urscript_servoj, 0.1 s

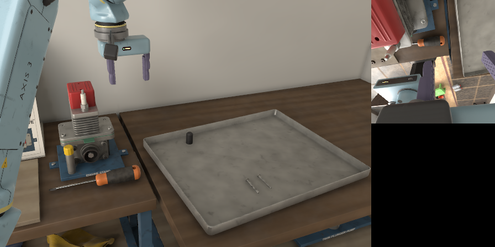R joints 44 28 21 87 -34 80 -45, 515 -264 229, -2 0 -100, 2 -100 0, 65. Torso joints 479. Base. Camera -201 -146 507, 81 -33 -48, -36 -93 3
servoj([0.7707, 0.4847, 0.3695, 1.5225, -0.5917, 1.3972, -0.7847])
rq_move(26)
set_torso([0.479])
set_base([0.000, 0.000, 0.0000])

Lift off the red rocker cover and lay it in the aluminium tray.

servoj([0.6654, 0.4860, 0.3755, 1.4919, -0.5973, 1.4270, -0.6830])
